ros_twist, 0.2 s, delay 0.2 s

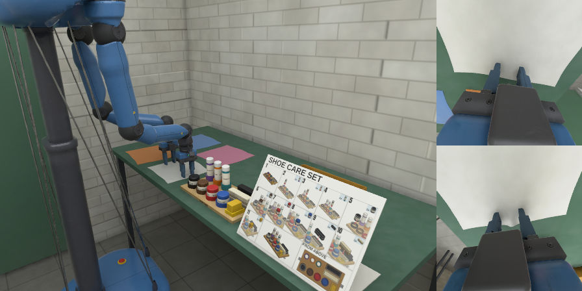R 408 -103 14, 0 0 -100, 100 0 0, 40. L 409 99 14, 0 1 -100, -100 0 0, 38. Base. Camera -277 -1412 680, 52 78 -33, 82 -56 -3

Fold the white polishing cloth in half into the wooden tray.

right_twist: {linear: {x: 0.000, y: 0.000, z: 0.000}, angular: {x: 0.00, y: 0.00, z: 0.00}}
right_gripper: {position: 0.031}
left_twist: {linear: {x: 0.005, y: -0.003, z: -0.004}, angular: {x: 0.00, y: 0.00, z: 0.00}}
left_gripper: {position: 0.031}
cmd_vel: {linear: {x: 0.000, y: 0.000}, angular: {z: 0.00}}
